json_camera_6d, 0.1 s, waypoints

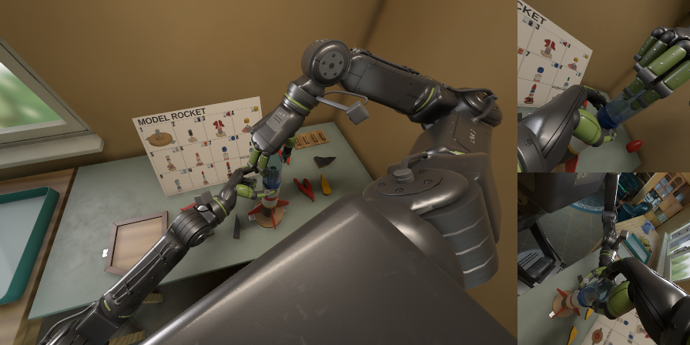R 33 -18 446, 1 54 84, -83 48 -30, 42, tips 15 17 124, 24 73 125, 6 74 125, -10 43 56, -22 41 51. L 28 23 516, 97 -2 26, 16 82 -55, 43, tips 18 -16 124, 24 -75 125, 7 -74 125, -10 -41 57, -21 -41 51. Base. Camera 674, 0 -55 -83
{"right": {"position": [0.033, -0.018, 0.446], "rotation": [0.563, 0.693, -0.450, -0.826, 0.478, -0.298], "gripper": 0.042, "thumb": [0.015, 0.017, 0.124], "index": [0.024, 0.073, 0.125], "middle": [0.006, 0.074, 0.125], "ring": [-0.010, 0.043, 0.056], "little": [-0.022, 0.041, 0.051]}, "left": {"position": [0.028, 0.023, 0.516], "rotation": [0.203, -0.570, -0.796, 0.165, 0.822, -0.546], "gripper": 0.043, "thumb": [0.018, -0.016, 0.124], "index": [0.024, -0.075, 0.125], "middle": [0.007, -0.074, 0.125], "ring": [-0.010, -0.041, 0.057], "little": [-0.021, -0.041, 0.051]}, "base": [0.000, 0.000, 0.000]}

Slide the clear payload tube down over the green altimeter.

{"right": {"position": [0.034, -0.021, 0.445], "rotation": [0.562, 0.687, -0.461, -0.827, 0.471, -0.306], "gripper": 0.028, "thumb": [0.018, 0.052, 0.114], "index": [0.022, 0.055, 0.120], "middle": [0.005, 0.056, 0.119], "ring": [-0.010, 0.043, 0.056], "little": [-0.021, 0.041, 0.052]}, "left": {"position": [0.027, 0.024, 0.517], "rotation": [0.206, -0.568, -0.797, 0.162, 0.823, -0.545], "gripper": 0.029, "thumb": [0.017, -0.042, 0.119], "index": [0.023, -0.060, 0.122], "middle": [0.006, -0.061, 0.121], "ring": [-0.010, -0.041, 0.057], "little": [-0.021, -0.040, 0.052]}, "base": [0.000, -0.001, 0.000]}
